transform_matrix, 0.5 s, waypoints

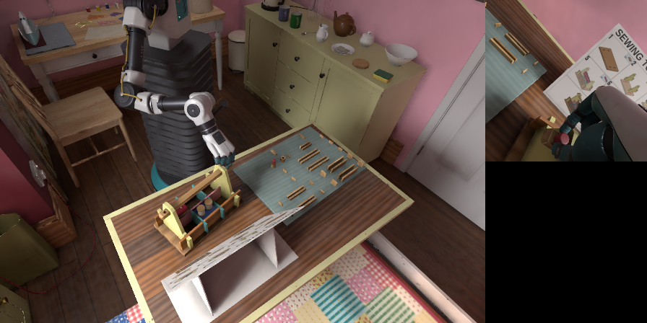R 474 -485 185, 0 -5 -100, 94 -35 2, 5, tips 15 33 125, 16 60 126, 7 45 62, -11 43 56, -22 42 50. Base. Camera 773 -1116 966, -23 63 -74, 93 37 3
matrix: 0.348 0.937 0.005 0.474 0.937 -0.348 -0.045 -0.485 -0.041 0.020 -0.999 0.185; gripper: 0.005; thumb: 0.015 0.033 0.125; index: 0.016 0.060 0.126; middle: 0.007 0.045 0.062; ring: -0.011 0.043 0.056; little: -0.022 0.042 0.050
base: 0.000 0.000 0.000

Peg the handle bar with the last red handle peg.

matrix: 0.371 0.929 0.008 0.494 0.928 -0.370 -0.036 -0.453 -0.030 0.020 -0.999 0.198; gripper: 0.018; thumb: 0.015 0.024 0.125; index: 0.015 0.069 0.125; middle: 0.007 0.043 0.070; ring: -0.010 0.041 0.061; little: -0.021 0.040 0.055
